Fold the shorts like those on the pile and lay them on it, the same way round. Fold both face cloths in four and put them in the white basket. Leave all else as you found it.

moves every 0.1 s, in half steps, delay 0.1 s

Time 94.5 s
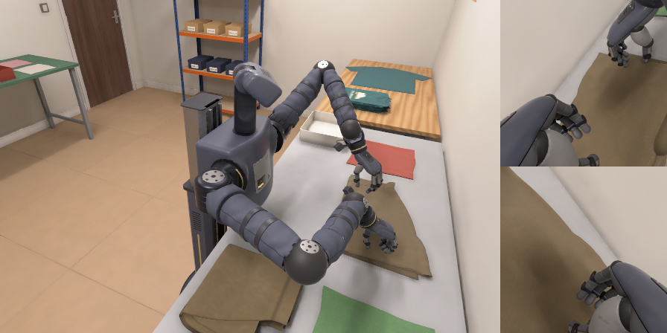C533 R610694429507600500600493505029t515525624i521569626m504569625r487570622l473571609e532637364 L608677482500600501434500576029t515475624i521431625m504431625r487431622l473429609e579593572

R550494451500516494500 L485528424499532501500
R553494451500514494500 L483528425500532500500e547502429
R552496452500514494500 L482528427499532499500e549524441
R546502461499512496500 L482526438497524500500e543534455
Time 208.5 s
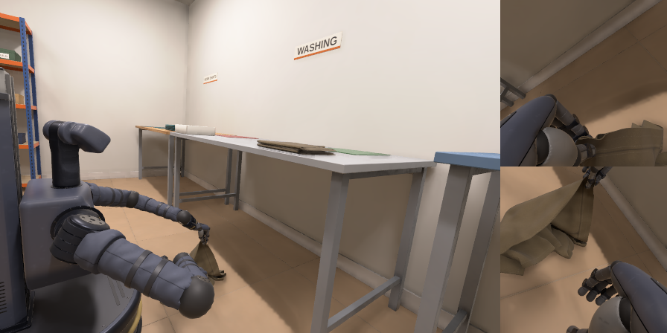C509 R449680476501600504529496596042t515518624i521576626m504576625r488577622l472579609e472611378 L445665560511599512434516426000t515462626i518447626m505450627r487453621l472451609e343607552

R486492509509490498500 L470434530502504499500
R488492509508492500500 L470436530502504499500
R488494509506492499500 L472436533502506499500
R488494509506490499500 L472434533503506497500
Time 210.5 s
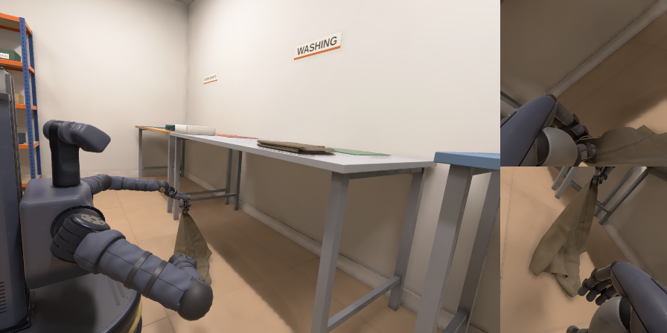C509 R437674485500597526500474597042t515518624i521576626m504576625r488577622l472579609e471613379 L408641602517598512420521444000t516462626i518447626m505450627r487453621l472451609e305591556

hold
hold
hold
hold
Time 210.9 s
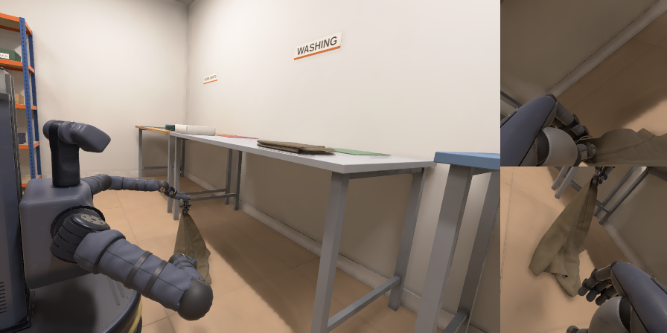C509 R437674485500597526500474597042t515518624i521576626m504576625r488577622l472579609e471613379 L408641602517598512420521444000t516462626i518447626m505450627r487453621l472451609e305591556

hold
hold
hold
hold
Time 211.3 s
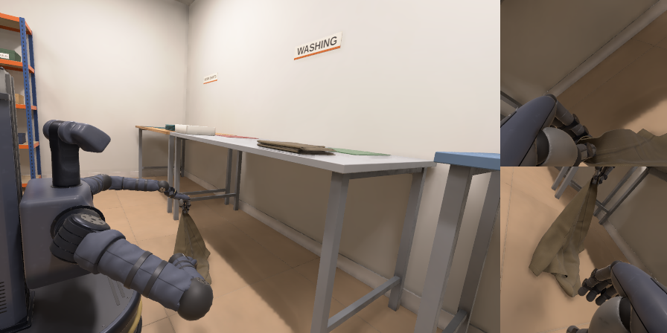C509 R437674485500597526500474597042t515518624i521576626m504576625r488577622l472579609e471613379 L408641602517598512420521444000t516462626i518447626m505450627r487453621l472451609e305591556

hold
hold
hold
hold
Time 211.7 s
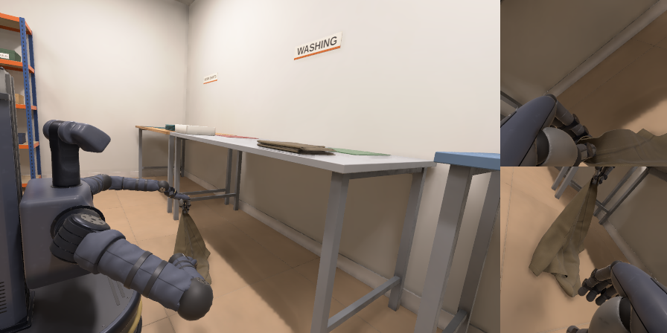C509 R437674485500597526500474597042t515518624i521576626m504576625r488577622l472579609e471613379 L408641602517598512420521444000t516462626i518447626m505450627r487453621l472451609e305591556

hold
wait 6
R510500521500500502500t500497500i500503500m500503500r500502500l500502500e506492520
R519502541501500504500t500488500i500511500m500511500r500511500l500511500e509488539
R526502555501498504500t500484500i500516500m500516500r500515500l500515498 Le498494500
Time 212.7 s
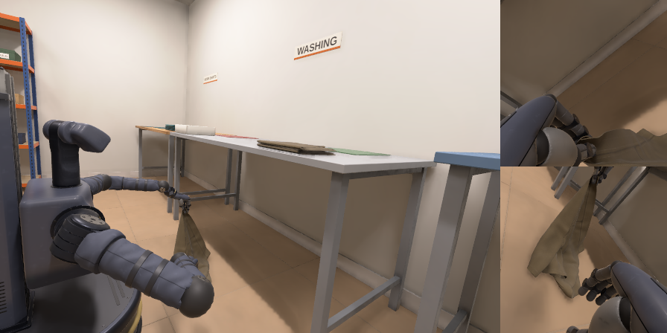C509 R439674490499597526500474597050t515515625i521580626m504580625r488580622l472583610e472611383 L408641602517598512420521444000t516462626i518447626m505450627r487453621l472451609e305591556

R530502564501498504500r500512500
R534502576503498507500r500506500
R537506580502498509500
R540504585502498509500
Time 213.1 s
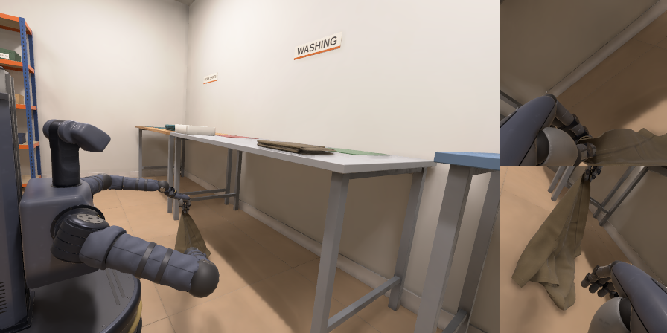C509 R446675505493596527500473596075t515502624i521592626m504592625r487592622l472592608e473607398 L408641602517598512420521444000t516462626i518447626m505450627r487453621l472451609e305590556

R539502587503498507500
R540504585503498507500
R538504583502498509500
R537502578
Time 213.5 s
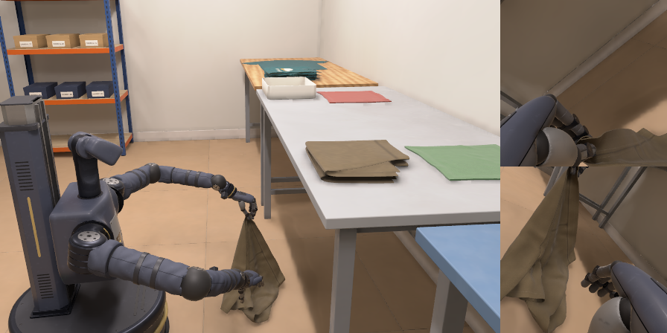C519 R498757626502595531549472583075t515502624i521592626m504592625r487592622l473592608e460674530 L498721717521598502402521493000t516462626i518447626m505450627r487453621l472451609e386671730

R568498543503500503500e508454623
R557502534503500503500e498492597
R544504526503500503500e493510569
R524500517
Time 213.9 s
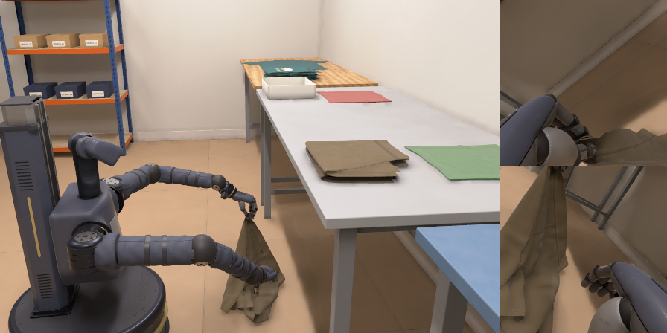C519 R511756634500594533549471582075t515502624i521592626m504592625r487592622l473592608e460668553 L498721717521598501402521493000t516462626i518447626m505450627r487453621l472451609e386671730

hold
hold
hold
hold
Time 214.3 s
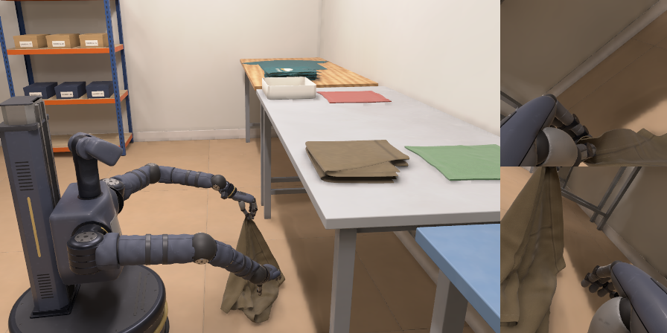C519 R512756635500594533549471582075t515502624i521592626m504592625r487592622l473592608e459669554 L498721717521598501402521493000t516462626i518447626m505450627r487453621l472451609e386671730

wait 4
R501500497 L501498497
R501500496 L501498496 B501500502
R499498496 B501500503
R496498495 L499500496 B502500505
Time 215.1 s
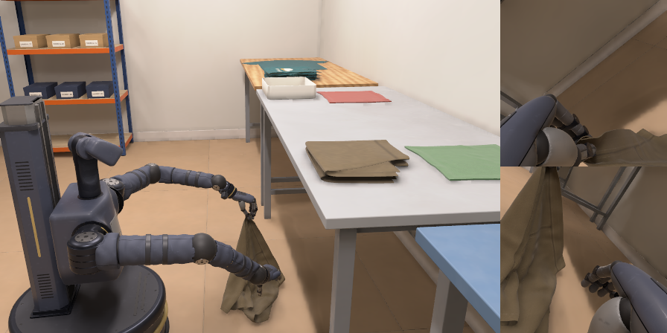C519 R512757635500594533549471582075t515502624i521592626m504592625r487592622l473592608e460669554 L498721717521598501402521493000t516462626i518447626m505450627r487453621l472451609e386671730

R498498492500502500500 L500498494500502500500 B502500506
R497500490 L501498491 B503500508
R496500487500502500500 L502498487500502500500 B503500509
R496500482500504500500 L505498484500504500500 B504500510
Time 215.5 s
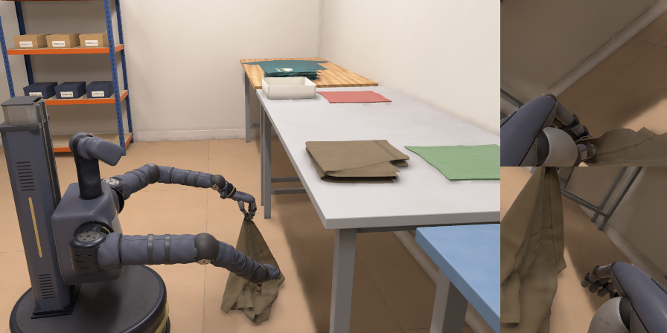C519 R511756636499594533548471583075t515502624i521592626m504592625r487592622l473592608e463668553 L497721719521598502403521492000t516462626i518447626m505450627r487453621l472451609e384671731

R496500480 L507498481 B504500511
R496500476500504500500 L508498479502504499500 B504500513
R496498474500504500500 L509498476502506499500 B505500514
R495500470500504500500 L510498474500506500500 B506500514
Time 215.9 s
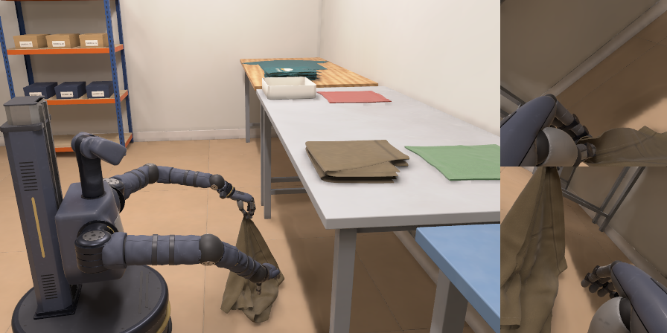C519 R511756638499594533548471583075t515502624i521592626m504592625r487592622l473592608e467669550 L496721720521598502403521491000t516462626i518447626m505450627r487453621l472451609e383672731

R496502468500506500500 L511500469498504501500e513498496 B506500515
R495500466500506500500 L512498467500506500500e515496495 B506500517
R495498464500506500500 L513496469500506500500e515500495 B507500518
R496500461500506500500 L514500466500506500500e517502495 B507500519
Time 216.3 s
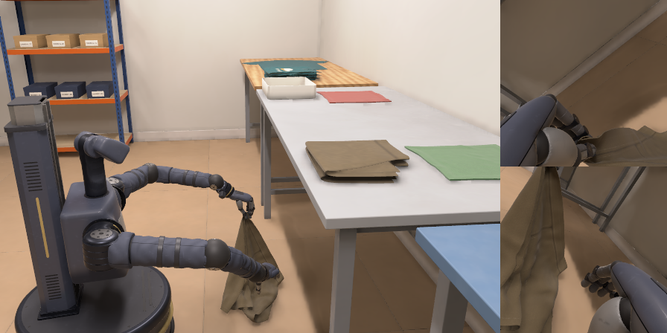C519 R511756638499594533547471583075t515502624i521592626m504592625r487592622l473592608e472671545 L495721720521598502403521491000t516462626i518447626m505450627r487453621l472451609e383672732

R495502458500506500500 L515500462500508500500e523500495 B507500520
R495498458500506500500 L516496459500508500500 B508500521
R496500453501508502500 L520496456500508500500 B508500521
R497496451503508501500 L521496455500508500500 B508500522
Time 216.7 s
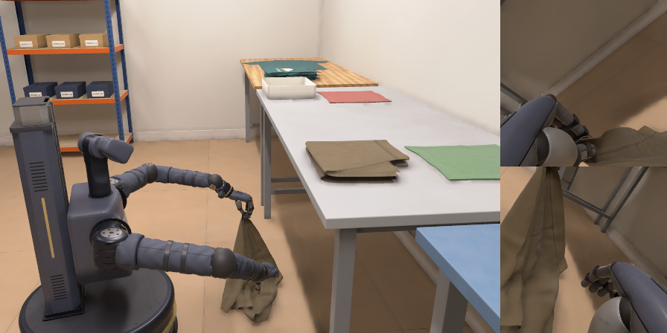C519 R510757639499594533546471584075t515502624i521592626m504592625r487592622l473592608e478676540 L494721721521598502403521490000t516462626i518447626m505450627r487453621l472451609e382672733

R494500449500508500500 L521498453500508500500 B508500522
R494502449500508500500 L521500453500508500500 B509500523
R496500447500510500500 L520498452500510500500 B509500524
R497500446500510500500 L520498452500510500500 B509500524
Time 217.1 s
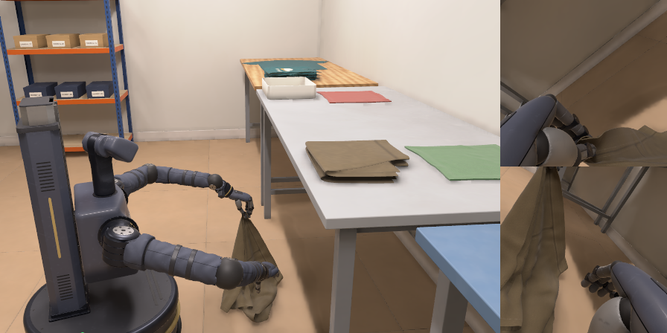C519 R510756639499594534546471584075t515502624i521592626m504592625r487592622l473592608e482682534 L494721721521598502403521489000t516462626i518447626m505450627r487453621l472451609e382673734

R495500445500508500500 L522498451500510500500 B509500524
R494500443500508500500 L525498448500510500500 B509500525
R496500442500510500500 L523498448500510500500 B510500525
R497500444500510500500 L523498448500510500500e530498490 B510500525
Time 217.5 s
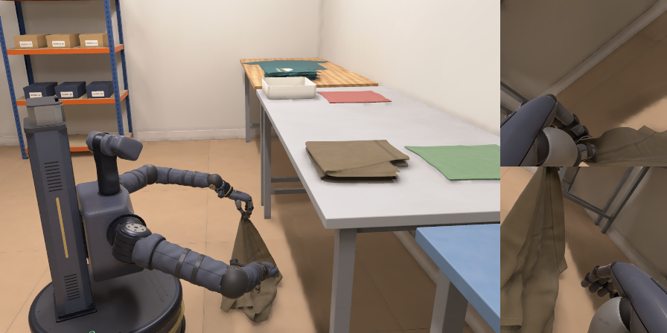C519 R510756639499594533546471584075t515502624i521592626m504592625r487592622l473592608e485686531 L494721721521598502403521490000t516462626i518447626m505450627r487453621l472451609e382674735

R496500442501510502500 L525500448500510500500e532496490 B509500525
R494498443500510500500 L525498448500510500500 B509500525
R496500440500510500500 L525498446500510500500 B509500525
R496502442500510500500 L525498446500510500500 B510500525
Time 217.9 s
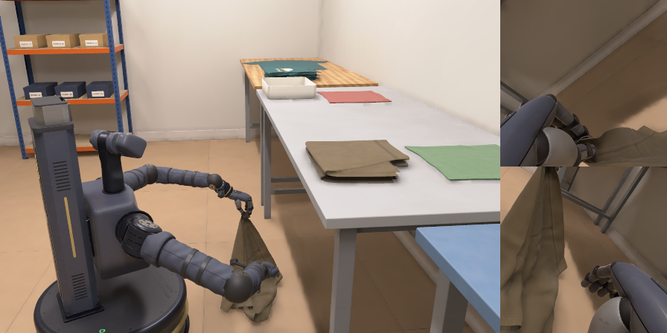C519 R510756639499594533546471584075t515502624i521592626m504592625r487592622l473592608e488688529 L494721721520598502403521490000t516462626i518447626m505450627r487453621l472451609e382674736

R496500442500510500500 L525498448500510500500 B509500525
R496500442500510500500 L525500448500510500500 B509500524
R496500442500510500500 L525498448499510498500 B509500523
R497502444501510502500 L525498448499510498500 B509500523
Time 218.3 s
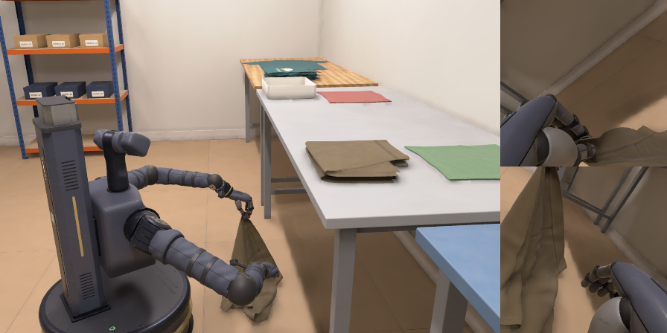C519 R510756639499594534547471583075t515502624i521592626m504592625r487592622l473592608e491688528 L494721720521598502403521490000t516462626i518447626m505450627r487453621l472451609e382676736

R497500444501508502500 L524498450500510500500e532496490 B509500523
R497498446500508500500 L522498451500510500500e530494490 B508500522
R496500449500510500500 L523498453500510500500 B508500521
R496500449500510500500 L523498453500508500500 B508500521
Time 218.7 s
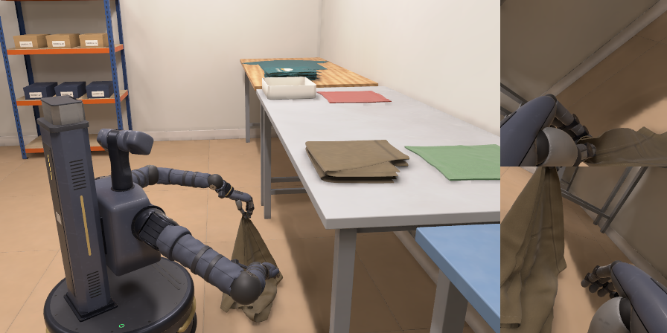C519 R511756638499594534547471583075t515502624i521592626m504592625r487592622l473592608e494686528 L495721720521598502403521490000t516462626i518447626m505450627r487453621l472451609e383675736

R499502450500508500500 L523498455500508500500 B508500520
R497500453500508500500 L522498457500508500500 B507500519
R498500454500508500500 L521498460500508500500 B506500518
R497500457500508500500 L519498460500508500500 B506500517
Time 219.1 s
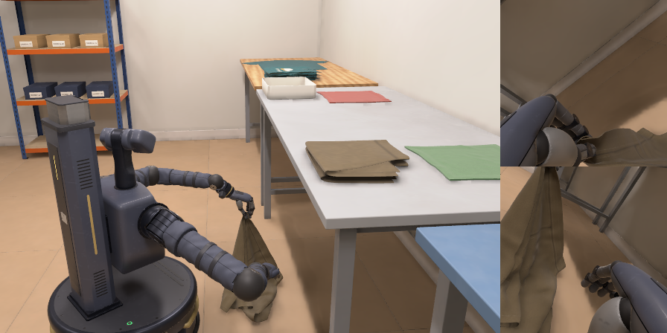C519 R511756637499594534547471583075t515502624i521592626m504592625r487592622l473592608e496683529 L495721719521598502403521491000t516462626i518447626m505450627r487453621l472451609e384676736

R497500459500506500500 L519498462502508499500 B506500516
R498500461498506501500 L518500465502506499500 B506500515
R499500463498506501500 L517500467500506500500 B506500514
R500500466500506500500 L516498470498506501500e521494493 B505500512
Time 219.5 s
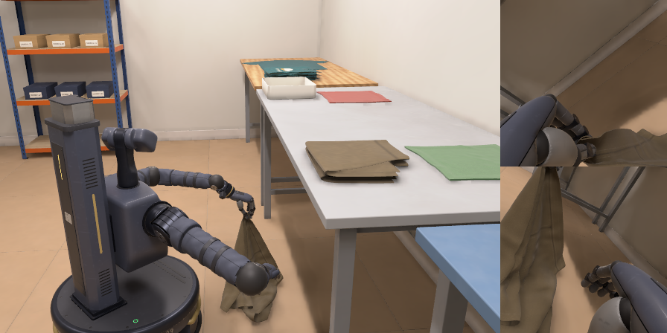C519 R511756636499594533548471583075t515502624i521592626m504592625r487592622l473592608e498678531 L496721718521598503403521491000t516462626i518447626m505450627r487453621l472451609e385677736

R500500468500506500500 L516498470500506500500e521492493 B504500511
R499500471500506500500 L514496472500506500500 B504500510
R498500475500504500500 L512500477500506500500 B503500509
R499500477500504500500 L511500482 B503500507
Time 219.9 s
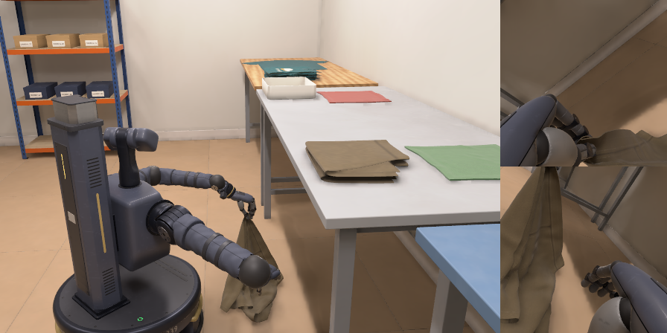C519 R511756635500594533549471582075t515502624i521592626m504592625r487592622l473592608e500674532 L497721717521598502402521492000t516462626i518447626m505450627r487453621l472451609e386676736

R500498479500504500500 L511498482500504500500 B502500506
R501500483 L510498484 B502500505
R500500487500502500500 L507498489500502500500
R499500492 L505500490500502500500 B501500502
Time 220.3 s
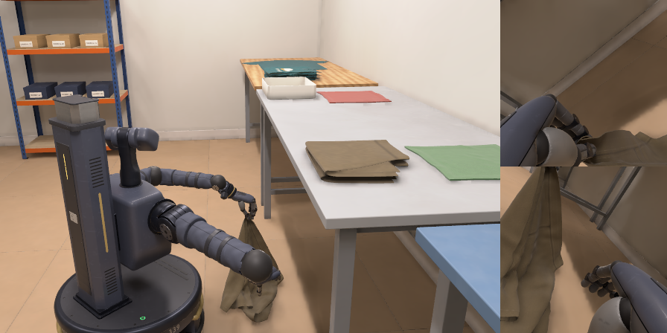C519 R512756634500594533549471582075t515502624i521592626m504592625r487592622l473592608e502671533 L498721717521598502402521493000t516462626i518447626m505450627r487453621l472451609e387677736

R499500492500502500500 L506498492
R500500494 L504498494500502500500
R501500496 L503498497
hold
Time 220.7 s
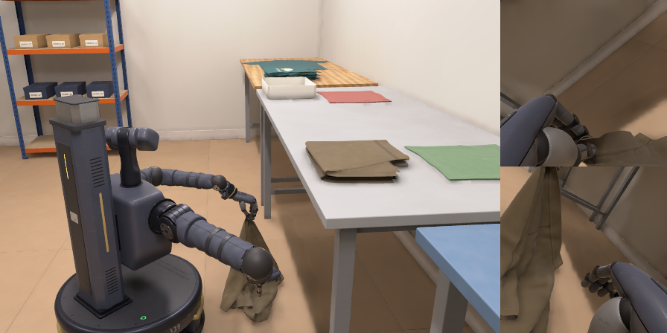C519 R512756633500594533550471582075t515502624i521592626m504592625r487592622l473592608e502670533 L499721716521598501402521494000t516462626i518447626m505450627r487453621l472451609e388677735

R501500497 L501500497
hold
hold
hold
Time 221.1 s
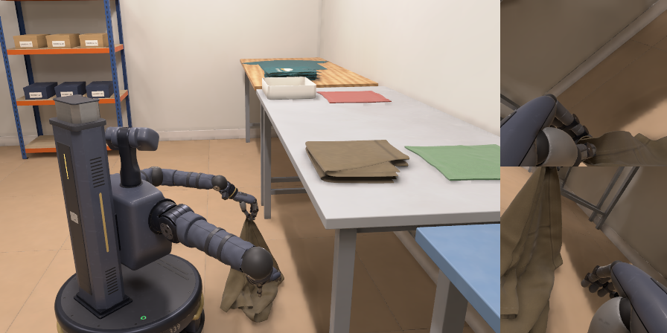C519 R512756633500594533550471582075t515502624i521592626m504592625r487592622l473592608e502670533 L499721715521598501402521494000t516462626i518447626m505450627r487453621l472451609e388677735

hold
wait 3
R515510529498496501500
R533520559496490501500
R538522574496488501500
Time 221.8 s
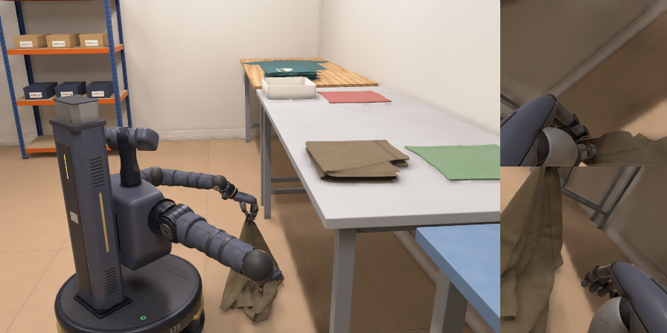C519 R515759639498595532547473584075t515502624i521592626m504592625r487592622l473592608e503676536 L499721715521598501402521494000t516462626i518447626m505450627r487453621l472451609e388677735

R538518574498488501500
R538520572496488501500
R538520572496488501500
R538518574498488501500
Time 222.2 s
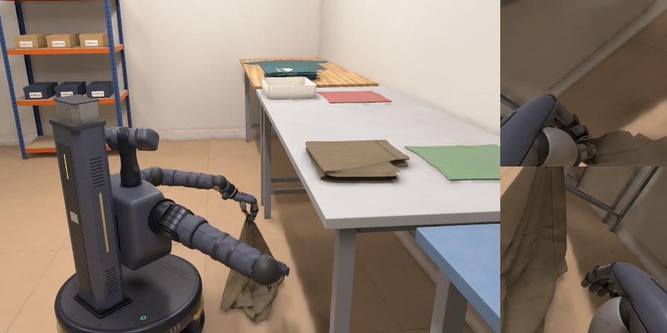C519 R523764655494595529540475588075t515502624i521592626m504592625r487592622l473592608e510684550 L499721715521598501402521494000t516462626i518447626m505450627r487453621l472451609e388677735

R538520572498488501500
R538520572496488501500
R540520571496488501500
R540520571496490501500
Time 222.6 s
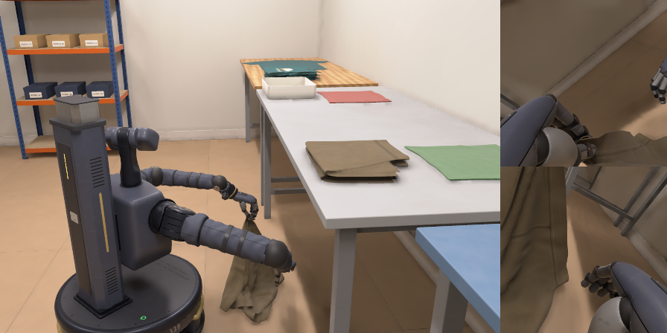C519 R531769670490596527531478592075t515502624i521592626m504592625r487592622l473592608e518679574 L499721715521598501402521494000t516462626i518447626m505450627r487453621l472451609e388677735

R538520568496490501500e511468627
R526518563496490499500e499482614
R512518557494490500500e491496595
R506516557496492499500
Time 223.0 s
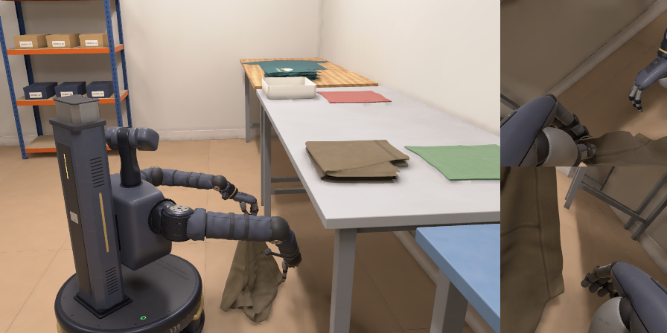C519 R537773684487597523524481595075t515502624i521592626m504592625r487592622l473592608e519675599 L499721715521598501402521494000t516462626i518447626m505450627r487453621l472451609e388677735

R505516555496492499500
R505516555496492499500e475520573
R505516555496492499500e473534565
R505518555496490501500e464544564
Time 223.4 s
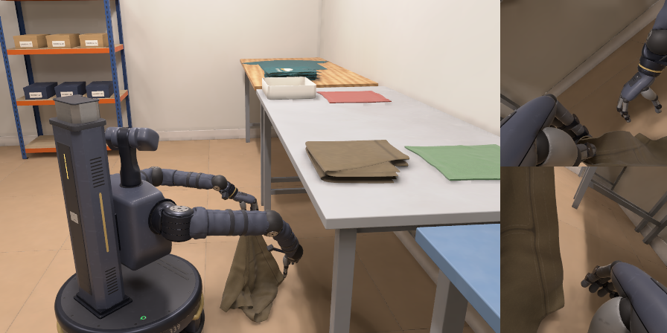C519 R538776696486597519518484597075t515502624i521592626m504592625r487592622l473592608e513679615 L499721715521598501402521494000t516462626i518447626m505450627r487453621l472451609e388677735

R504518551496492501500e460550559
R498520532496496499500e471544534
R494522513
R493522504
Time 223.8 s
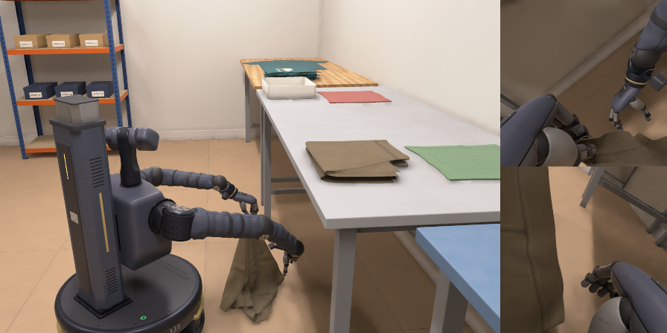C519 R537781704485598515514487598075t515502624i521592626m504592625r487592622l473592608e507688624 L499721715521598501402521494000t516462626i518447626m505450627r487453621l472451609e388677735

R492520502502500499500
R494512502
hold
hold
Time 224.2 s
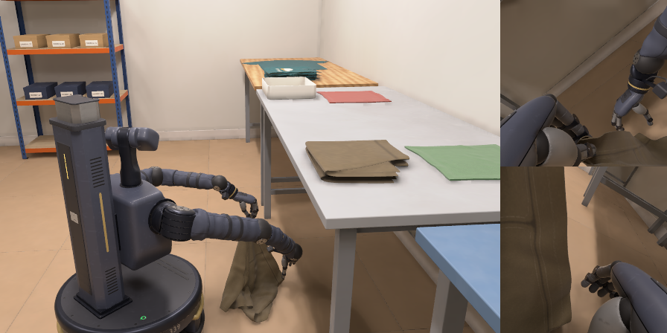C519 R536784704485598516514486598075t515502624i521592626m504592625r487592622l473592608e505691624 L499721715521598501402521494000t516462626i518447626m505450627r487453621l472451609e388677735

hold
R494508500
R487518500
R485524500
R488522502e491524497
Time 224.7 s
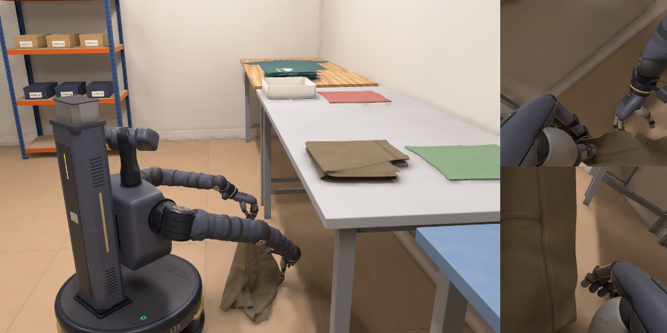C519 R534787704485598516514486598075t515502624i521592626m504592625r487592622l473592608e504693624 L499721715521598501402521494000t516462626i518447626m505450627r487453621l472451609e388677735

R485522500e492526496
R489522499e489522497
R488520502e488522502
R485520500
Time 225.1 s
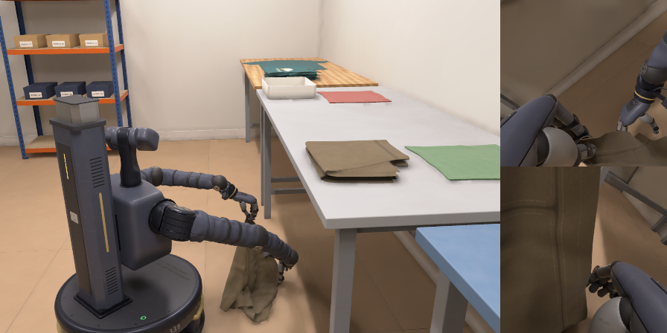C519 R532792704485598516514486598075t515502624i521592626m504592625r487592622l473592608e502698624 L499721715521598501402521494000t516462626i518447626m505450627r487453621l472451609e388677735

R492512501
hold
hold
hold
R500500500t500505500i500497499m500495500r500495500l500494501
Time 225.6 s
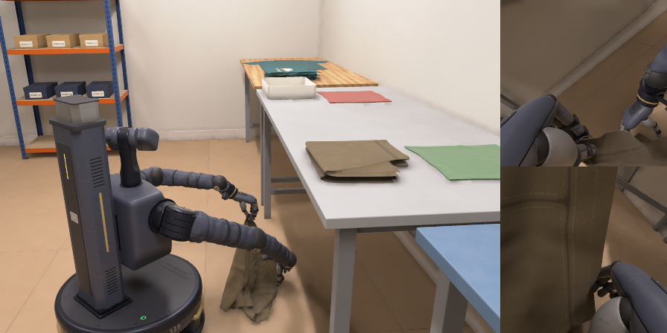C519 R530793704485598516514486598075t515502624i521592626m504592625r487592622l473592608e501700624 L499721715521598501402521494000t516462626i518447626m505450627r487453621l472451609e388677735

Rl500494501
Rt500505500i500496500m500495500r500495500l500496500
Rt500504500i500494500m500495500r500495500l499501499
Rt500504500i500494500m500495500r500495500l499503498
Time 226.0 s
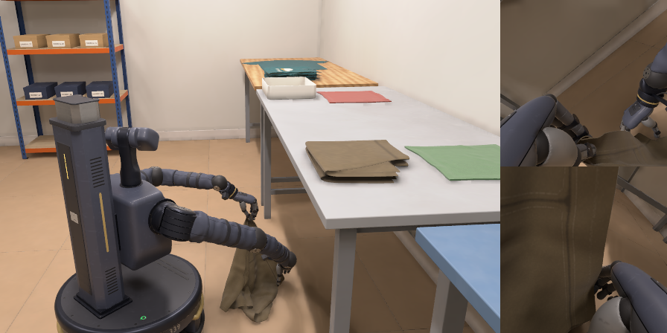C519 R530793704485598516514486598064t515507624i521587625m504586625r488586622l473583611e501700624 L499721715521598501402521494000t516462626i518447626m505450627r487453621l472451609e388677735

Rt500504500i500495500m500495500r500495500l499503498
Rt500504500i500495500m500495500r500495500l499503498
Rt500504500i500495500m500495500r500495500l499503498
Rt500504500i500495500m500495500r500495500l499508498
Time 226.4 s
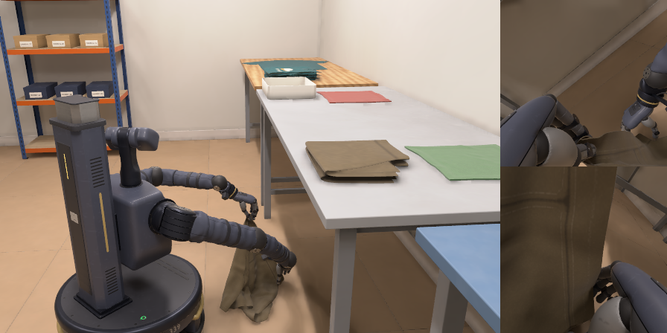C519 R530793704485598516514486598052t515512624i521580625m504579625r488580622l473582611e501700624 L499721715521598501402521494000t516462626i518447626m505450627r487453621l472451609e388677735

Rt500504500i500495500m500495500r500495500
Rt500504500i500495500m500495500r500495500
Rt500504500i500495500m500495500r500495500
Rt500504500i500495500m500495500r500495500
